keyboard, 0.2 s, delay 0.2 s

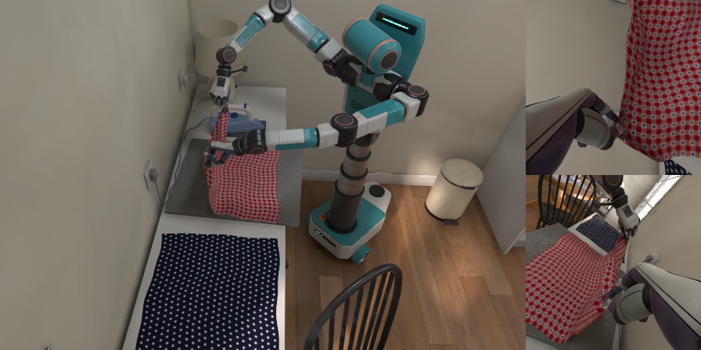R -148 1049 1442, -1 100 -1, -21 -1 -98, 0, tips 22 47 119, 21 61 122, 7 36 87, -9 31 82, -19 33 74. L -182 1062 1091, -58 72 -39, 72 22 -66, 0, tips 23 -48 118, 21 -63 123, 7 -36 87, -9 -31 79, -19 -32 72. Camera 1309, 1 71 70, 100 -2 0

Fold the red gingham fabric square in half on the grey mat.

R> d23 f12 s2 e1 L> d21 f9 s2 e5 l5
